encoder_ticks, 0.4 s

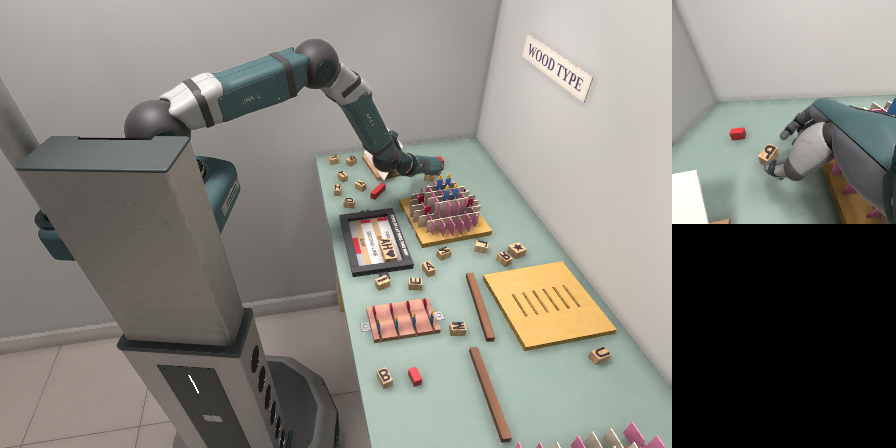R joints 53 76 77 -30 57, 526 -551 56, 69 -8 -72, -8 -100 3, 25, tips 15 19 124, 15 75 125, 7 43 74. Torso joints 817. Base. Camera -608 -423 824, 74 11 -66, 11 -99 -5
2648,2918,2927,1707,2693,25,15,19,124,15,75,125,7,43,74,817,0,0,2048

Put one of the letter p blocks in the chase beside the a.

2642,2941,2882,1729,2696,25,15,19,124,15,74,125,7,43,74,817,0,0,2048
